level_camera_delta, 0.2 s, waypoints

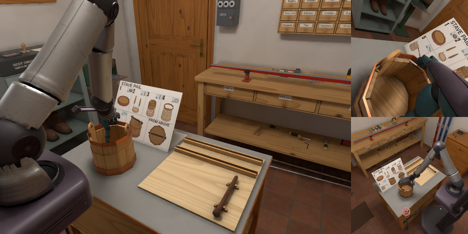R -308 514 860, 0 100 1, -20 -1 98, 96, tips 16 -29 112, 21 130 107, 4 130 109, -13 131 104, -31 125 83. Base. Camera 669, -2 46 89, 100 3 0

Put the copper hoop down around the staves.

R500504500t509472468i501505496m497522483r497512490l500500500 B500500500
